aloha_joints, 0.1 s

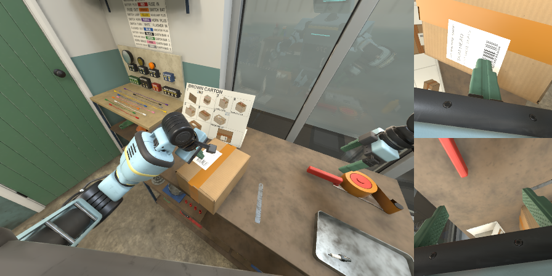R joints 70 63 -35 82 85 -91 -48, 532 -461 201, 19 29 -94, -85 53 -1, 110. L joints 65 17 -42 108 40 -103 -70, 515 69 172, 33 -23 -91, -75 53 -41, 0. Torso joints 458. Base. Head 6 43. Camera 165 9 599, 73 7 -68, 10 -99 0
[1.137, 0.298, -0.739, 1.886, 0.703, -1.795, -1.226, 0.00, 1.230, 1.091, -0.614, 1.436, 1.484, -1.586, -0.832, 1.00, 0.458, 0.000, 0.000, 0.000, 0.102, 0.751]

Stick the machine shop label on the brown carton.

[1.144, 0.296, -0.737, 1.881, 0.710, -1.803, -1.225, 0.00, 1.230, 1.090, -0.615, 1.434, 1.483, -1.586, -0.832, 1.00, 0.458, 0.000, 0.000, 0.000, 0.102, 0.750]
